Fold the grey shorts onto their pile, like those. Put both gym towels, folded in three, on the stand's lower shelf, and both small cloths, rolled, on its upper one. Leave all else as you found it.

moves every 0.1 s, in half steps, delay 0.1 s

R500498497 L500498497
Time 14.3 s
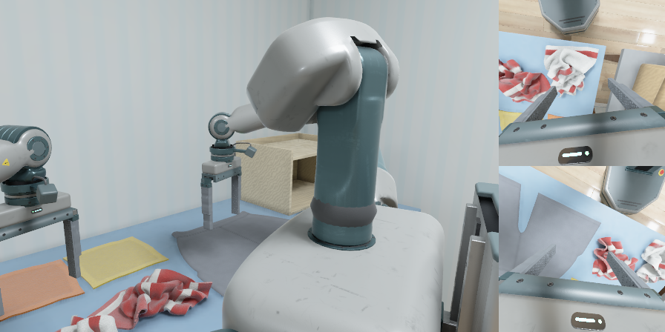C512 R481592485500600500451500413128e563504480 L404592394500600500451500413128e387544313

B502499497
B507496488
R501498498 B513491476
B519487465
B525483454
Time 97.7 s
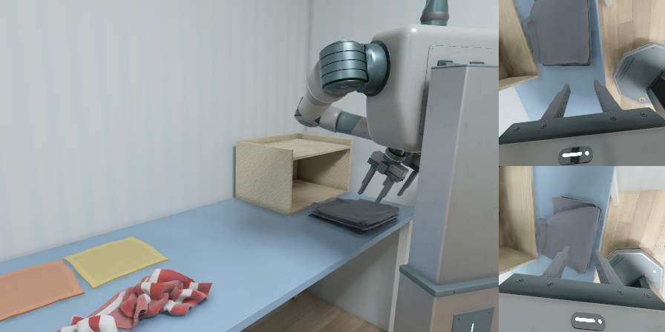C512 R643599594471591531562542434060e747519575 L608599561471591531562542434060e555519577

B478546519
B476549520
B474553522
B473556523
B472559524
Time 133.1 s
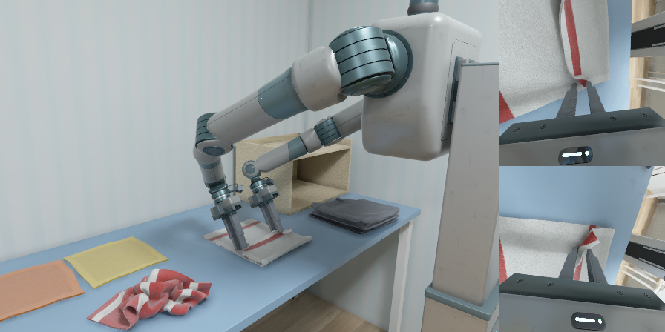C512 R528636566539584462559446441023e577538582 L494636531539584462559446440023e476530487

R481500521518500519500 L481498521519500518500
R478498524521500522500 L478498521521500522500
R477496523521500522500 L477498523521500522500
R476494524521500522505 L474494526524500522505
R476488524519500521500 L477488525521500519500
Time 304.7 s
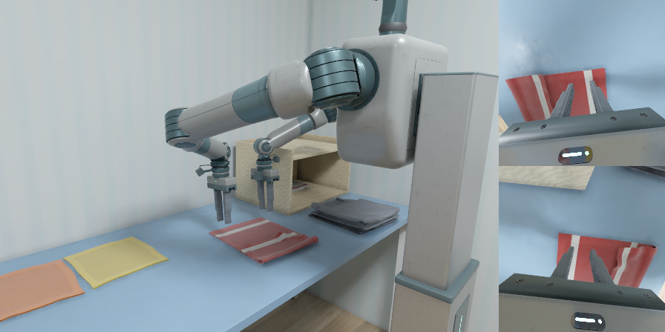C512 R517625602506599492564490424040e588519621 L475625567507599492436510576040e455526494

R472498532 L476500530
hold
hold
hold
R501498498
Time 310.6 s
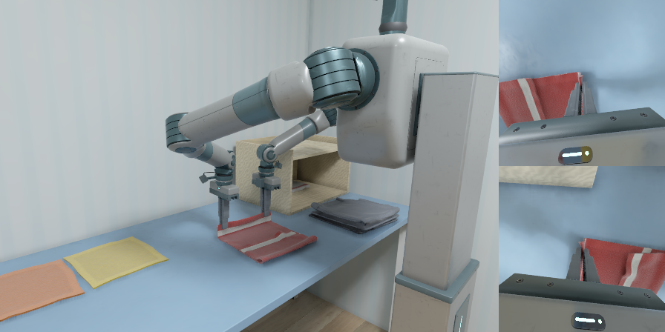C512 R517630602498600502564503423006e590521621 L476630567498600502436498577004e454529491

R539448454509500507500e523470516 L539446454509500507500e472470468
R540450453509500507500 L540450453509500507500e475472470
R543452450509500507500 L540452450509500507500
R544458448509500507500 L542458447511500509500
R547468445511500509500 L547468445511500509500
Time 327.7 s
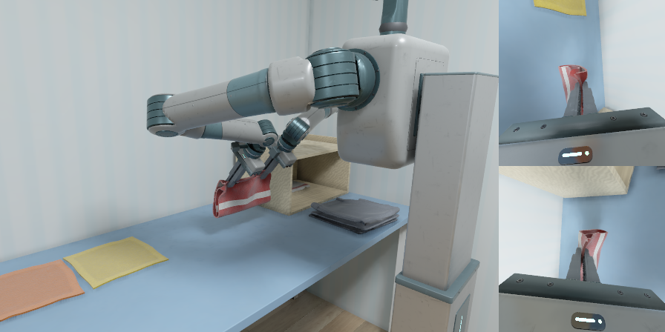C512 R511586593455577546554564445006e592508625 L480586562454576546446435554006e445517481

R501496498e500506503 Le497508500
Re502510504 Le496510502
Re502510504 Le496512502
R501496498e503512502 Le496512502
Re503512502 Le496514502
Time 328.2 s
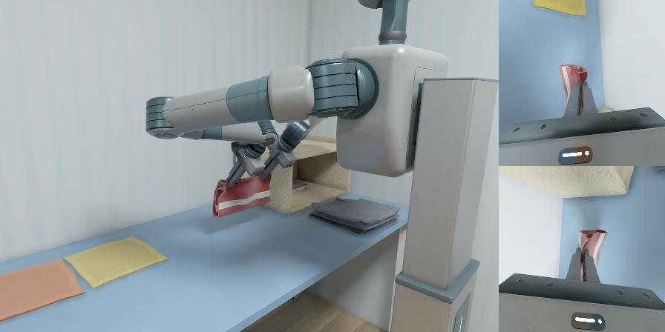C512 R511586593455577546554564445006e592509626 L480586562454576546446435554006e445519482

Re503514502 Le496516502
Re503514502 Le494518501
Re503514502 Le494518501
Re503516502 Le496518502
Re506518502 Le496520499
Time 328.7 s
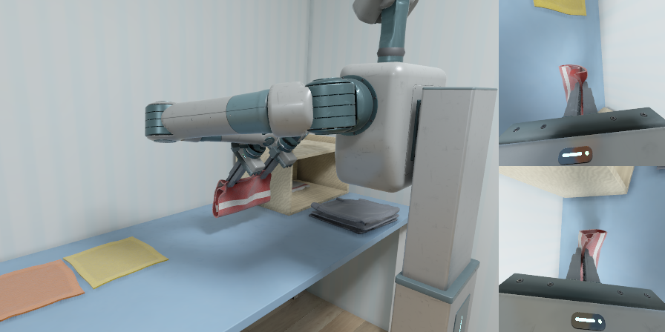C512 R511586593455577546554564445006e593512626 L480586562454576546446435554006e444522482

Re506516502 Le497518500
Re506516502 Le497518500
Re506518499 Le497518500
Re507518501 Le498520499
Re507518501 Le498520499
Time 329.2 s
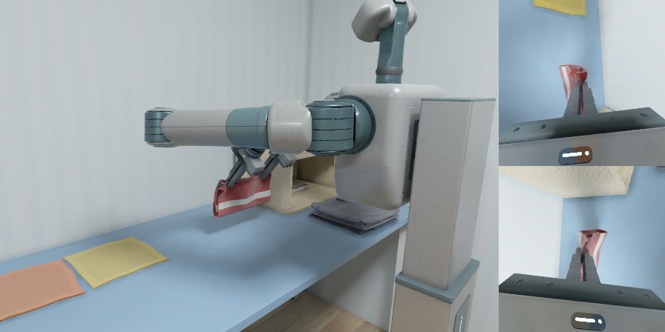C512 R511586593455577546554564445006e594515626 L480586562454576546446435554006e443525482

Re506516499 Le498518499
Re506516499 Le498516499
Re507516498 Le500516497
Re507518498 Le500518497
Re508518496 Le500520497
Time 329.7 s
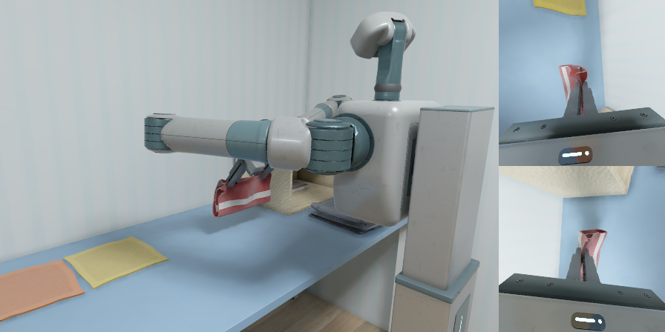C512 R511586593455577546554564445006e595518626 L480586562454576545446435554006e443529482

Re508520496 Le500520497
R501498498e508518496 Le501518496
Re508518496 L500498497e501516496
Le501514496
Re504514498 Le501514498
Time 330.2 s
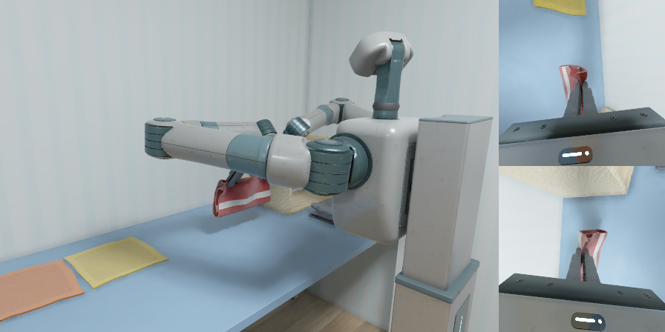C512 R511586593455577546554564445006e597521625 L480586562454576546446435554006e443532481

Re504512498 Le501512498
R501500498 L501500498
hold
Re502508501 Le500506500
hold
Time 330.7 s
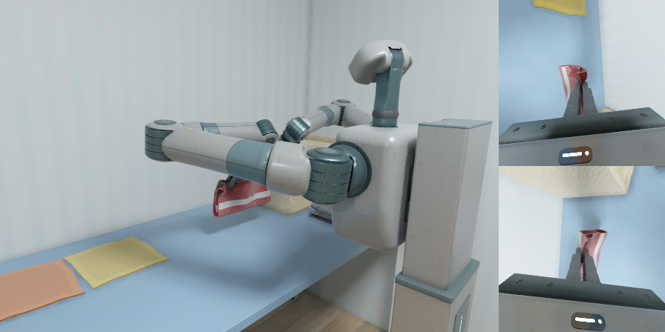C512 R511586593455577546554564445006e598523625 L480586562454576546446435554006e444534481

hold
hold
hold
B499499500
B495496498
B488492497
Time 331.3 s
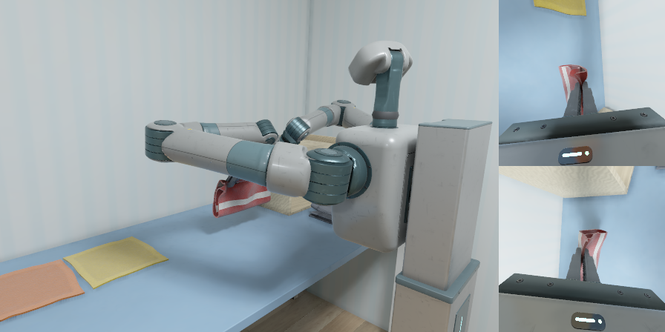C512 R511586593455577546554564445006e598523625 L480586562454576546446435554006e444534481

B481487495
B474482493
B468477491
B462473490
B457470488
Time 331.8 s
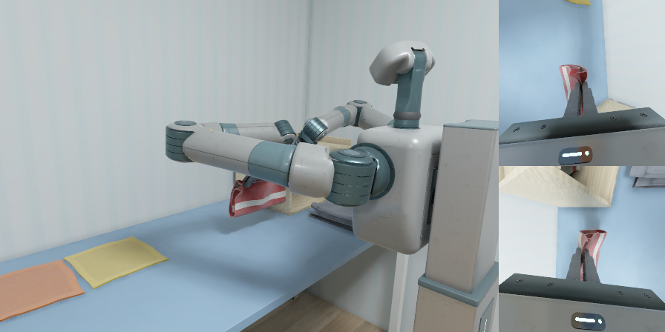C512 R530586592456577547552564444006e615523622 L499586562456576547447435555006e457534482

B453467487
B449464486
B446462485
B444461485
B442460484
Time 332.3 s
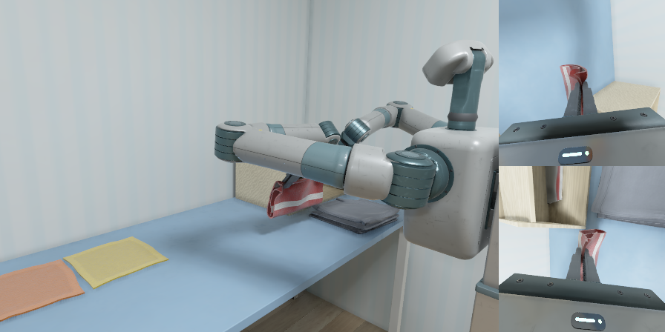C512 R570586590458577549549564442006e654523615 L536586561458576549450435558006e490534483

B441459484
B442460484
B444461485
B446462485
B449464486
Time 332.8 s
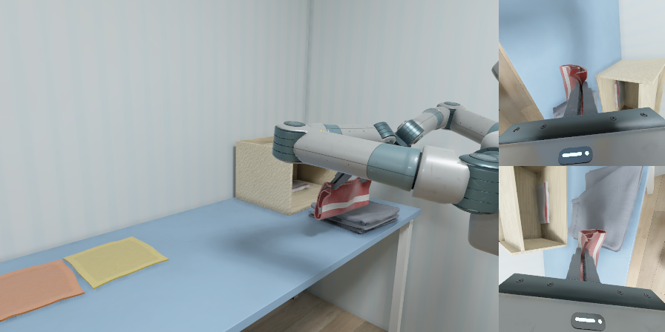C512 R614586584461576551546565439006e700523604 L579586557461576551454435561006e528534482

B453467487
B457470488
B463474490
R498498499500502500500 B468478491
B475482493
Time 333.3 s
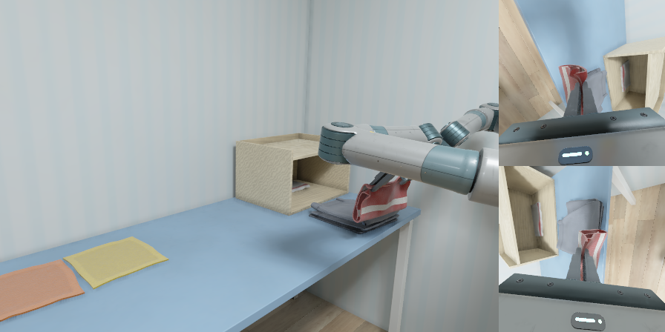C512 R648586578463576553543565437006e736524594 L612586553463576553457435563006e558534480

B481486495
B488491497
hold
hold
hold
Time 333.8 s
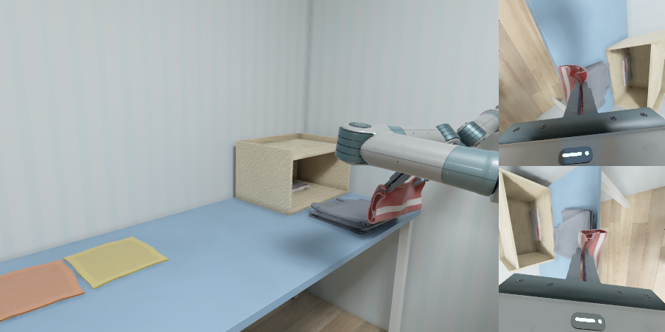C512 R658586576464576554542564436006e749523590 L622586551464576554458435563006e569534478

hold
R504496495
hold
hold
hold
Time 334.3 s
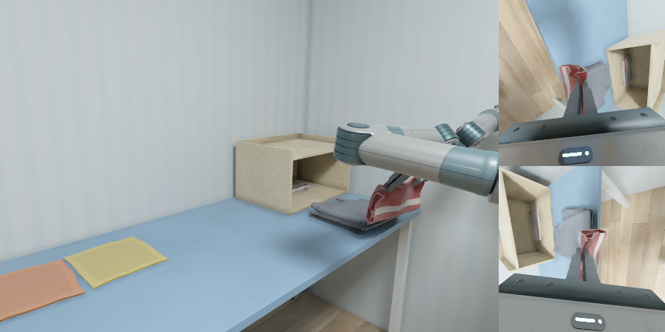C512 R658586576464576554542564436006e748523590 L621586551464576554457435563006e569534478

hold
hold
hold
hold
hold
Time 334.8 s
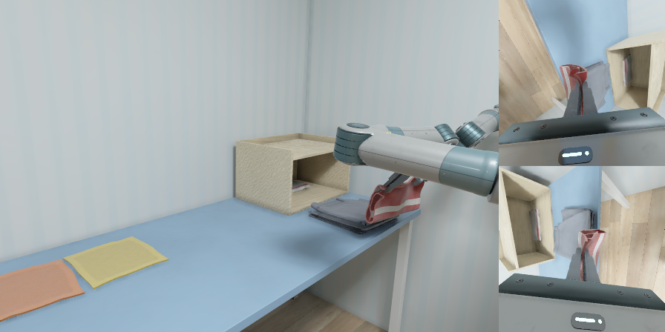C512 R657586576465577554542564436006e748523590 L621586551464576554457435563006e569534478

hold
hold
hold
hold
hold
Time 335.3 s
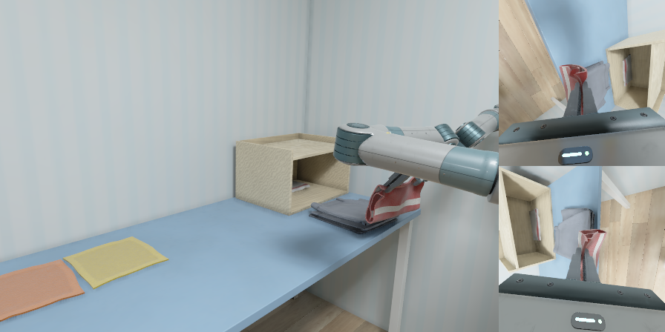C512 R657586576464577554542564436006e748523590 L621586551464576554457435563006e569534478

hold
hold
hold
hold
hold
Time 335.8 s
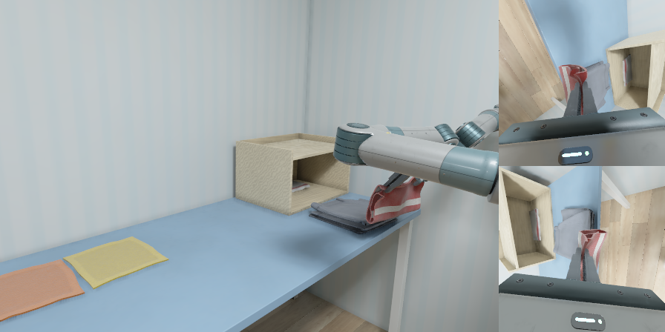C512 R657586576464577554542564436006e748523590 L621586551464576554457435563006e569534478

hold
hold
hold
hold
hold
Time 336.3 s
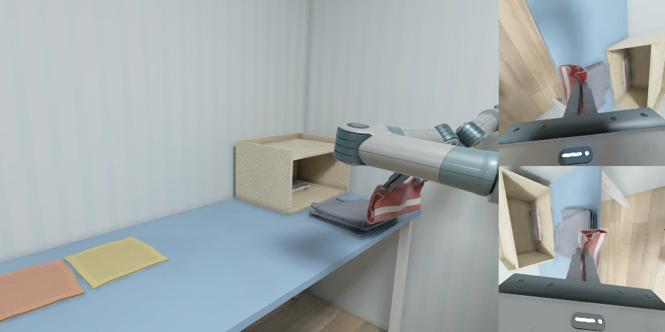C512 R657586576464577554542564436006e748523590 L621586551464576554457435563006e569534478

hold
hold
hold
hold
R489498527505498504500 L491498524505498504500
R475498557509496507500 L480498551509496507500
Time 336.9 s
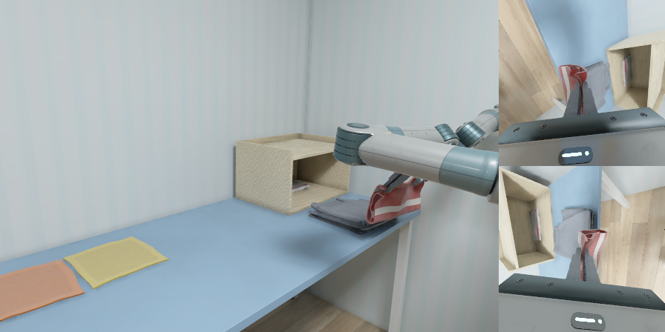C512 R657586576464576554542564436006e748523590 L621586551464576554457435563006e569534478

R466500581514494511500 L471500572513494510500
R462500590514492514500 L469500580514492514500
R460500588516492512500 L469500580514492514500
R460498588516492512500e528528507 L469498577517492514500
R460498588516492512500e522526505 L469498577516494512500
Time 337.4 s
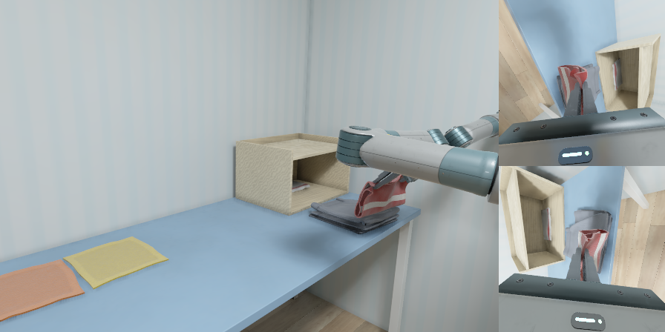C512 R650587592457569558540572444006e753529591 L615587566455569557459428556006e572536483

R460498588517492514500e519530505 L466498578516494512500
R460498588517490514500e519534505 L468498579516494512500
R460498588517490514500e515530504 L468498579517492514500
R460498588517490514500e510530503 L469498577517492514500
R459496587516492512500e505532504 L469496577517492514500
